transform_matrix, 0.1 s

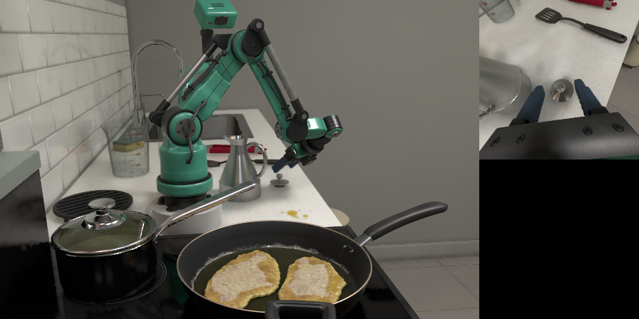R 199 232 53, -57 51 -64, 67 75 0, 46. Camera 202 -867 368, -10 96 -26, 99 10 -2
matrix: -0.483 0.666 -0.568 0.199 0.427 0.746 0.511 0.232 0.765 0.004 -0.645 0.053; gripper: 0.046

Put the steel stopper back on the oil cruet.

matrix: -0.483 0.666 -0.568 0.197 0.427 0.746 0.511 0.234 0.765 0.004 -0.645 0.047
